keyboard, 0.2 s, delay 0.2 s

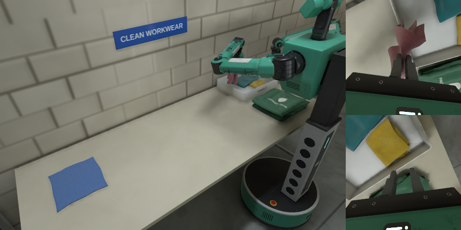R 803 818 1786, -1 100 1, 99 1 16, 28. L 454 764 1696, -5 100 3, 100 4 6, 9. Base. Camera 1025, -3 58 81, 100 5 0

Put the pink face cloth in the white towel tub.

R> d5 f1 s11 e5 L> d1 f1 w19 i1 e8 j1 x3
